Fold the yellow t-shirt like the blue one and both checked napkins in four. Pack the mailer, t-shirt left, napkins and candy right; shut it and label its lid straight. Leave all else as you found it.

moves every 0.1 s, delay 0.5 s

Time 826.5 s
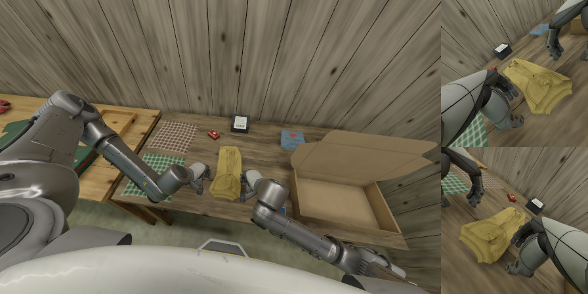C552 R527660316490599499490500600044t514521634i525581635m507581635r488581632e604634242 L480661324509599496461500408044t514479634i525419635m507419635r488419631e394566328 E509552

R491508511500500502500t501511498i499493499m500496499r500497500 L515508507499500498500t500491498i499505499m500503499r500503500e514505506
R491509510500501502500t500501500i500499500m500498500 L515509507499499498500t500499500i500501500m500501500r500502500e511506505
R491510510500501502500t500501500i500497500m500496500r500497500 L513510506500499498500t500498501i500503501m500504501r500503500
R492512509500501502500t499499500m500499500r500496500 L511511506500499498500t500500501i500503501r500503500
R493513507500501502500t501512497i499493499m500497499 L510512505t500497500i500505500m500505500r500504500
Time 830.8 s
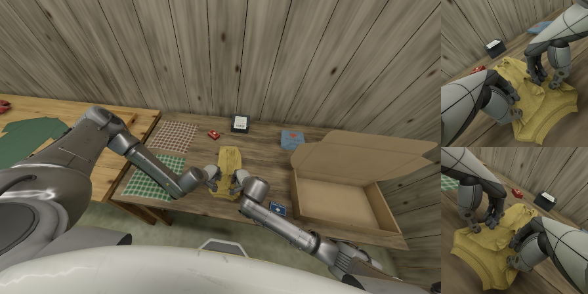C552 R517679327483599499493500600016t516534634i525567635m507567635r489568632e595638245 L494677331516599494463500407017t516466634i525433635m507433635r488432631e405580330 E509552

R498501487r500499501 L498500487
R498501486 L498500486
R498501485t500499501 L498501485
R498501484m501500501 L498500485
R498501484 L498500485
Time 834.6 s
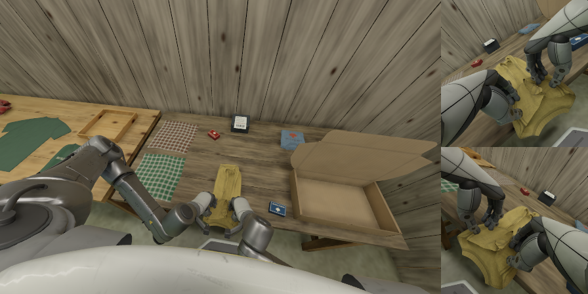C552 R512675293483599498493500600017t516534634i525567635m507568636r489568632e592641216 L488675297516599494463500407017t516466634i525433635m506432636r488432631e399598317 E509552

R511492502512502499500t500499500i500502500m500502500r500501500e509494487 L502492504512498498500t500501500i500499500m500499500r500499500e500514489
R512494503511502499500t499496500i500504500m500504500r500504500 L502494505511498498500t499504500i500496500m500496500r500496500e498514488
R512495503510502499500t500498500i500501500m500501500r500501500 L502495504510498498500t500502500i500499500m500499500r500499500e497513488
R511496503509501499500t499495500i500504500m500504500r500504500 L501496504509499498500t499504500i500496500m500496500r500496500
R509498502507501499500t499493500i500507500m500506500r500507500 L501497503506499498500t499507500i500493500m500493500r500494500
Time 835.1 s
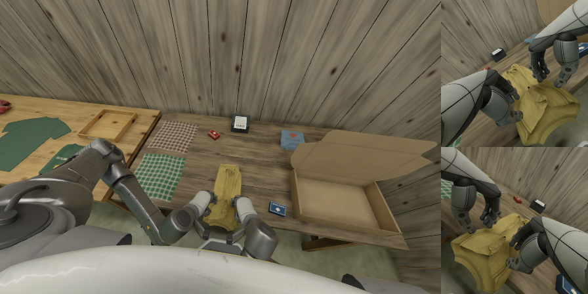C552 R515669294484598513495486599026t515530634i525572635m507572635r489572632e594640212 L489669298519598508465514407025t515470634i525428635m506428635r488428632e399600316 E509552

R505499501t499491500i500510500m500509500r500510500 L501499502503499499500t499509500i500490500m500490500r500491500
Rt498490499i500510500m500510500r500510500 L500500500t498511500i500490500m500490500r500489500
Rt499492500i500507500m500508500r500508500 Li500492500m500492500
Ri500504500
hold
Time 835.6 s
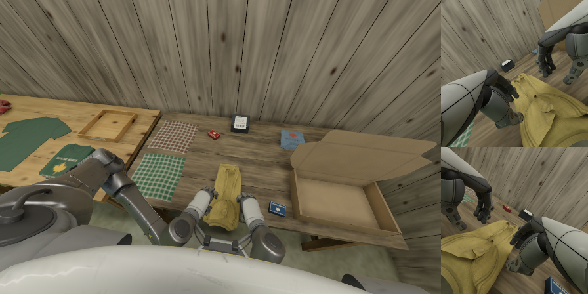C552 R521666297487594531498468595036t514524634i525577635m507577635r489577632e599636206 L489666302522594526469532411035t514475634i525424635m506423635r488423632e399607311 E509552

B494501500
B482503500
B466505500
R499498494501500500500 B454507500
B447509499
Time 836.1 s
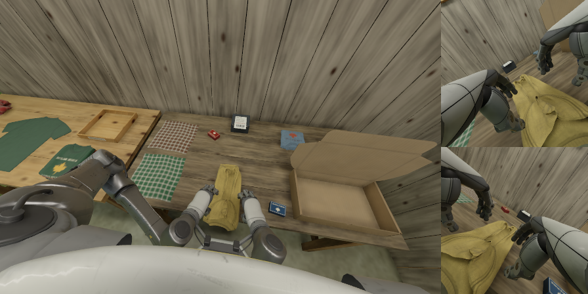C552 R522666297487594533498467594060t512512634i525589635m507589635r489590632e599636204 L489666302523593528470534411060t512487634i525411635m507411635r488411632e399608310 E509552

B447509499
B452508500
B463506500
B478504500
hold
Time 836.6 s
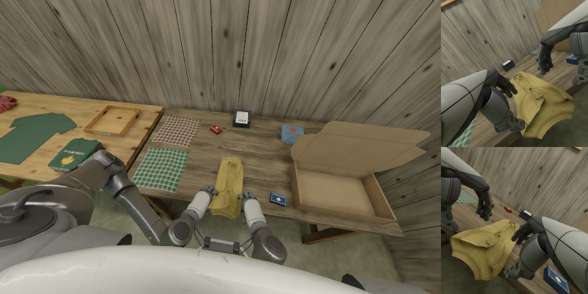C552 R522666296487593533498466594061t512512634i525589635m507589635r489590632e600635206 L489666301523593528470534411060t512487634i525411635m507410635r488411632e399608312 E509552

hold
hold
hold
hold
hold
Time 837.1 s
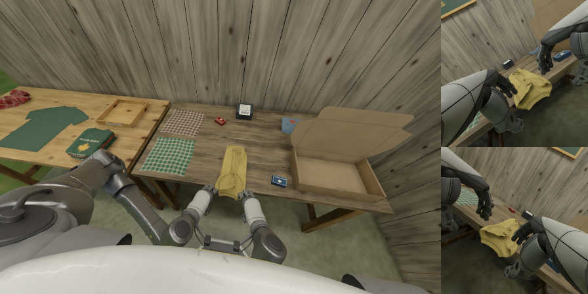C551 R522666298487593534498466594061t512512634i525589635m507589635r489590632e600636207 L490666303523593528470534411060t512487634i525411635m507410635r488411632e399608313 E509552

hold
hold
R501503500503500500500i500501500m500501500 L500504500503500499500i500501500m500501500
R500507498507501500500t500499500i500502500r500501500 L500507498506500498500i501500500m500500499r500499500e498511488
R499509497509501500500t500497499i500504500m500504500r500503500 L500510497509499498500t499504500i500496500m500496500r500496500e498515484
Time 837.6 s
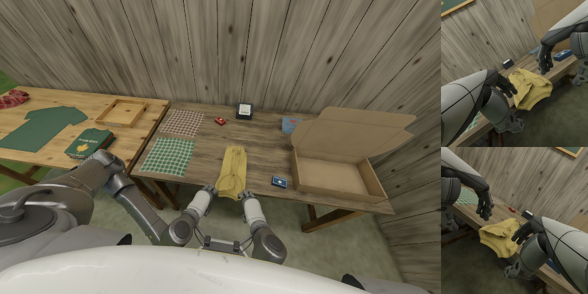C552 R522666297487593533498466594061t512512634i525589635m507589635r489590632e599636204 L489666302523593528470534411060t512487634i525411635m507410635r488411632e399608310 E509552

R499510497510500500500t500498499i500501500m500502500r500502500 L499511497510499497500t500501499i500499500m500499500r500498500e499516483
R500512499511500500500t499496500i500503500m500504500r500504500 L500512499511499497500t499504499i500496500m500496500r501496500e500515484
R501514500512501500500t500499500i500501500m500501500r500501500 L500513501511499497500i500498500m500498500e500515483
R500514500513501500500t499496500i500504500m500504500r500504500 L501514502512499496500t499505500i500495500m500495500r500495500e502515483
R500514500514500500500t500499500i500502500m500501500r500501500 L500515502513499496500t500501500i500499500m500499500r500499500e503516482
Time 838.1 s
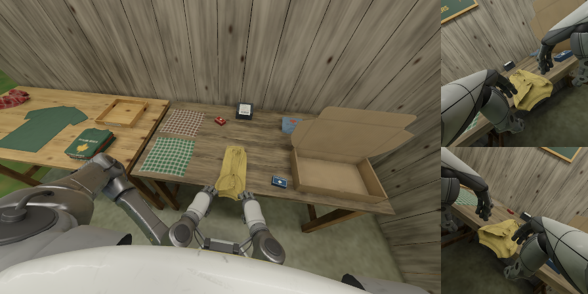C552 R522668297488591539499460592063t512512634i525590635m507590635r489591632e599635202 L489668302524591533471539413061t512487634i525411635m507411635r488410632e398610308 E509552

R500513501515500500500t499496500i500504500m499504500r500504500 L500514502515499496500t499503500i500497500m500497500r500497500e506515484
R500513502515501499500t500499500i500501500m499501500r500501500 L500513503515499496500t500501500i500499500m500499500r500499500e509514487
R500512502515501500500t499496500i500504500m500504500r500504500 L502512504515500496500t499505500i500496500m500496500r500496500e508515485
R500510503516500500500t500499500i500501500m500501500r500501500 L501511505515499496500t500501500i500499500m500499500r500499500e507516481
R499509504516500500500t499496500i500504500m500504500r500504500 L501509506516499496500t499504500i500496500m500496500r500496500e510514483
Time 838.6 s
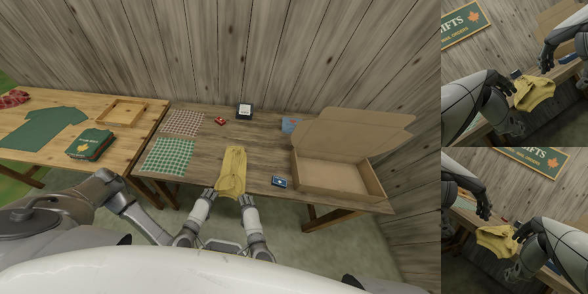C552 R522675298489580559500441581072t511507634i525595635m507595635r489596632e598635198 L490675303529580552475559423072t511493634i525405636m507405635r489404632e399618299 E509552

R500507505515501500500 L501507506515499496500t499504500i500496500m500496500e510512486
R500505507509501500500m500503500 L502505508509500497500e506508490
R500503508503500499500t500499500 L502503510t500501500e500503495
R501501511 L503502512
R501501513 L503501513
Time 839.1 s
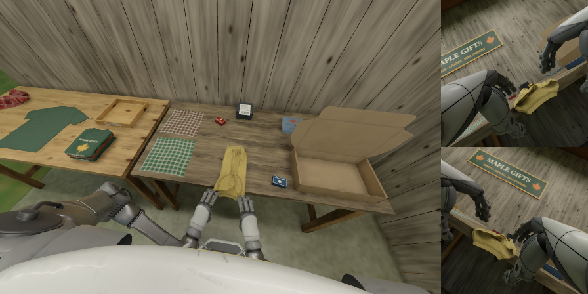C552 R522680300490559580500420560079t511504634i525598635m506599635r488599632e598637206 L490681307533559573482580443078t511496634i525402636m507402635r489401632e402627290 E509552

R501501515 L503500514
R502501516 L503501514
R502500516 L503501514
R501500516 L504500514
R501500515 L504499514
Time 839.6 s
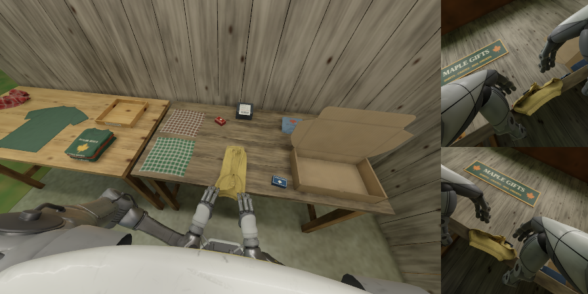C552 R522682305491550586500413550085t510500634i525601635m506602635r488602632e595639214 L492683313535550579485587453086t510500634i525398636m507398635r489398632e405630285 E509552

R501500513 L503499513
R501499512 L502500511
R501499510 L502500509e504498507
R501499505 L502499505
hold
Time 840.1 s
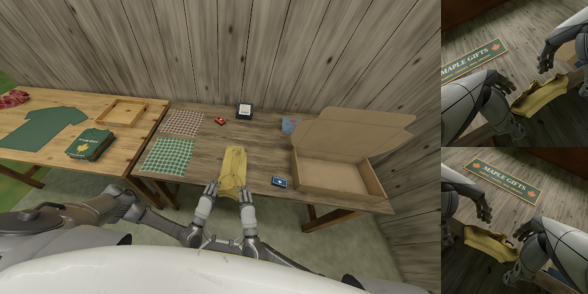C552 R523683314491550586500413550085t510500634i525601635m506602635r488602632e594640220 L494683321535550579485587452086t510500634i525398636m507398635r489398632e406629288 E509552

L500499499
R500499499
Rt500502500i500498500m500498500r500499500 Lt500498500i500501500m500502500r500501500
R500499499t500504500m500499500r500498500 L500499498t500497500m500501500r500502500
R500498498t500512501i499493501m500496500r500496500 L500498497t500488501i499506501m500504500r500504500
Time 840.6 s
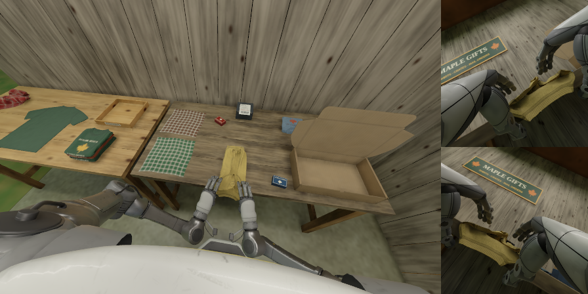C552 R523683319491550586500413550085t510500634i525601635m506602635r488602632e594640223 L495683326535550579485587452086t510500634i525398636m507398635r489398632e408628291 E509552

Rt500502500i500498500m500497500r500499500 L500497497t500498500i500502500m500503500r500501500
R499498498t500503500i500498500m500499500r500497500 L500497498t500498500i500503500m500505500r500504500
R499498497t500515499i500492500m500495500r500496500 L500497498t500500499m500504500r500504500
R499498497t500501500i500499500m500497500r500498500 L500497498t501497500i500503500m500505500
R500498498t500499500i500498500m500495500r500497500 L500498497t501496500i500503500m500504500r500504500
R500498498t500503500i500498500m500498500r500494500 L500498497t501495500i500503499m500505500r500504500
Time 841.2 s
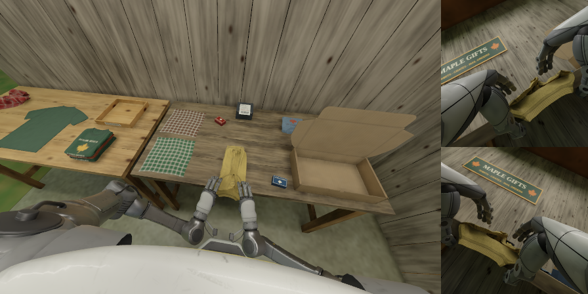C552 R523683319491550586500413550077t511505634i525598636m506600635r488600632e594640223 L495683325535550579485587452079t511495634i525400636m507400635r489400632e408628291 E509552

R500498498t501520497i499490499m500495499r500493500 L500498498i500503500m500504500r500504500
R499498498t500499500i500500499m500498500r500500499 L500498498t501496500i500504500m500504500r500505500
R499498498t499496500i501500500m500495500r500499500 L500498498t501496500i500505500m500504500r500505500
R499498498t499495500i501498500m500495500r500496500 L500497498t501496500i500504500m500504500r500505500
R500498498t500502500i500495500m500495500 L500497498t501496500i500505500m500504500r500504500
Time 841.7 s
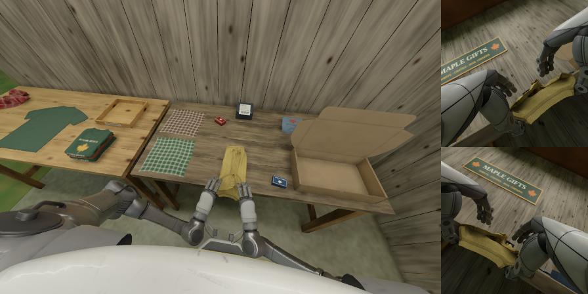C552 R523682319491550586500413550066t512511634i525593636m506594635r489596632e594640223 L495682325535550579485587452069t512491634i525405636m507407635r489406632e407628291 E509552

R500498498t501504500i500495500m500495500r500495500 L499498498t501496500i500505500m500505500r500505500
R500498498t501504500i500495500m500496500r500495500 L499499498i500505500m500504500r500504500
R500498498i500495500m500496500r500495500 L500498498t501497500i500505500m500504500r500505500
Rt500503500i500495500m500496500r500495500 L500498498t501497500i500505500m500504500
R499498499t500503500i500495500m500496500r500495500 L500498498t501497500i500505500m500504500r500504500
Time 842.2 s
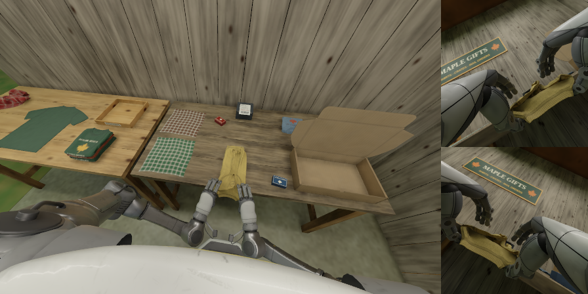C552 R523681318491550586500413550056t513516634i525588635m506588635r489589632e594640222 L495681324535550579485587452056t513485634i525411635m507414635r489413632e407628291 E509552

R499498498t500503500i500496500m500496500r500495500 L500498498t501497500i500505500m500504500r500504500
Rt501503500i500496500m500496500r500495500 Lt501497500i500505500m500504500r500505500
Rt501503500i500496500m500496500r500495500 L500499498t501497500i500505500m500504500r500504500
R500498499t501503500i500495500m500496500r500495500 L500498498t501497500i500505500m500505500r500504500
Rt501503500i500496500m500496500r500496500 Lt501497500i500504500m500504500r500504500
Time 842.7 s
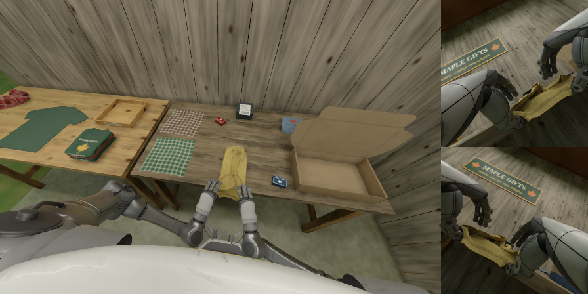C552 R523680317491550586500413550043t514521634i525579635m506581635r489581632e594640221 L495680323535550579485587452043t514480634i525419636m506421635r489420632e406628291 E509552

Rt501503500m500496500 Lt500497501
Rt501503500 Lt501497501
Rt501504500 L500499499t501496500
Rt500506499i499496499m500499500r500497500 Lt501493498i500505499m500503499r500503500
Rt501514497i499491498m500496499r500494500 Lt500498500i500501500m500501500r499500500
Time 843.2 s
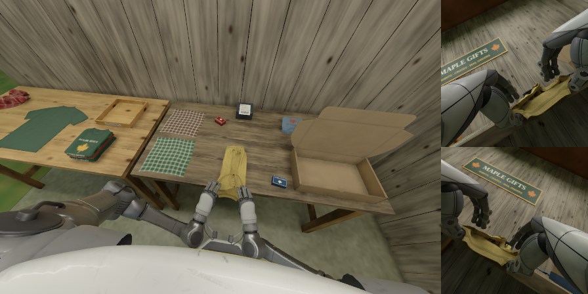C552 R523680317491550586500413550031t514526634i525572635m506574635r489573632e594640221 L495680323535550579485587452031t514475634i525427636m506427635r489427632e406628291 E509552

Rt500500501i500501500m501500500r500501500 Li500499500m500499500r500499500
Rt500503500i500499500m500499500r500499500 Li500500501m500500501r500501500
R499499498t501513496i499493498m500495499r500496500 Lt500497500i500502500m500502500
Rt503526489i498485495m500491497 L500499499t501492498i500504499r500505500
R500499499t499494502i501504502m500501501r500501500 Lt500498500i500501500r500501500
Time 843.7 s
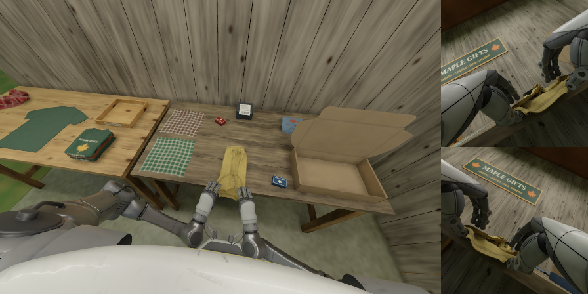C552 R523680317491550586500413550022t515531634i525569635m506570635r489570632e595640221 L495680323535550579485587452022t515469634i525431635m506431635r489431632e406628291 E509552

Rt498496502i501503501m500502501r500501500
Rt499504499i500498499m500499500r500497500 Lt500502501
Rt501513496i499492498m500495499 Lt500499500i500502500m500501500r500502500
R500499499t501514495i499492498 Lt500495499i500504499r500504500
Rt500511496i499493498m500496499r500498500 L500499499t502482494i499511496m500505498r500506500
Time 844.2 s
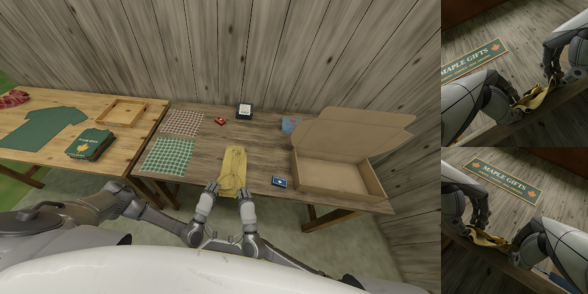C552 R522680317491550586500413550002t518545631i524561633m506564634r489564632e594640221 L495680322535550579485587452017t516466634i525433635m506432635r489433632e406628291 E509552

Rt500509497i499494498m500497499r500498500 Lt503473489i498515494m500508497
Rt500510496i499493498m500496499 Lt503474488i498514494m500508497
Rt502519492i498488496m500494498 Lt503472486i497516493m500507497
Rt502524489i498485494m499492497r500499500 Lt503471485i497518492m499507497r500501500
R500499499t503530484i498481492m499490496 L500499499t503471484i498519492m499507497r500502500
